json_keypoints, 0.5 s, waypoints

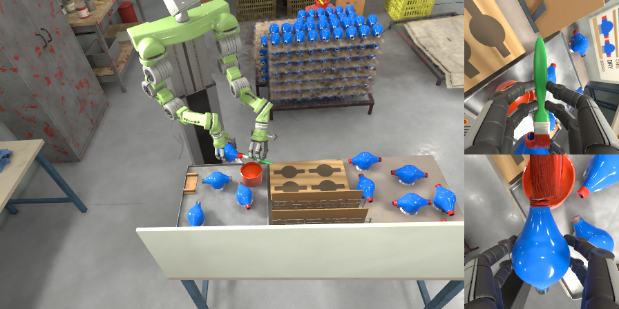R 415 -30 159, 3 21 -98, 51 -84 -17, 69, tips 19 -44 146, 18 42 147, -18 41 146, -18 -43 147. L 581 58 212, 41 -43 -81, 32 -76 57, 12, tips 18 12 146, 18 -16 146, -18 -11 145, -18 11 145. Base. Camera 1538 -410 1396, -65 23 -73, 45 88 -12
{"right": {"points": [411.9, -56.2, 276.1, 392.4, 7.2, 166.6, 438.4, -68.0, 151.4], "thumb": [18.9, -43.5, 146.3], "index": [18.4, 41.9, 146.5], "middle": [-18.4, 41.4, 146.3], "ring": [-18.4, -43.2, 146.6]}, "left": {"points": [532.2, 108.9, 308.8, 586.2, 45.4, 221.0, 575.8, 69.7, 202.9], "thumb": [18.4, 12.2, 145.5], "index": [18.4, -15.8, 146.1], "middle": [-18.4, -11.1, 145.4], "ring": [-18.4, 10.8, 145.4]}, "base": [0.0, 0.0, 0.000]}

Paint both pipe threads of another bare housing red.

{"right": {"points": [411.5, -56.6, 278.5, 396.3, 0.8, 167.8, 434.5, -62.0, 155.1], "thumb": [18.6, -8.1, 137.6], "index": [21.4, -10.1, 126.5], "middle": [-15.4, -9.6, 126.3], "ring": [-15.4, 11.8, 125.7]}, "left": {"points": [520.7, 135.4, 291.5, 572.6, 76.5, 200.1, 566.2, 91.8, 188.9], "thumb": [18.4, -19.8, 125.6], "index": [18.4, 30.2, 113.6], "middle": [-18.4, 32.5, 112.4], "ring": [-18.4, -31.6, 114.3]}, "base": [-0.2, -0.1, 0.000]}
